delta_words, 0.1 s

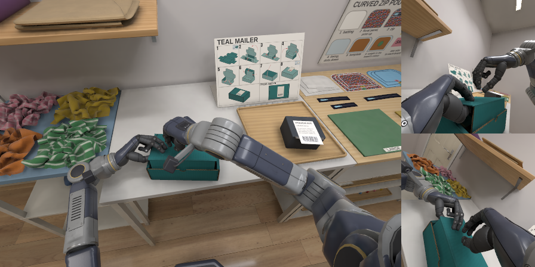R -80 445 345, -18 96 22, -64 -28 71, 6, tips 15 36 124, 23 57 126, 6 58 125, -10 40 66, -22 39 60. L -127 486 348, 95 31 0, -20 63 -75, 4, tips 9 -37 122, 22 -50 123, 7 -61 130, -10 -43 56, -22 -42 51. Base. Head -7 49. Camera 1412, 0 75 66, 100 0 0

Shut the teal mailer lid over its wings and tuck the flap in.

R right 5 down 7 away 15 tipnear 4 ccw 2 tipright 3 close 1t500500500i500501499m500500500r500500499l501500499 L right 1 down 3 near 1 tipnear 1 tipleft 1 close 4t510476489i498508496m498526486r500500500l500500500 B500500500 E501500
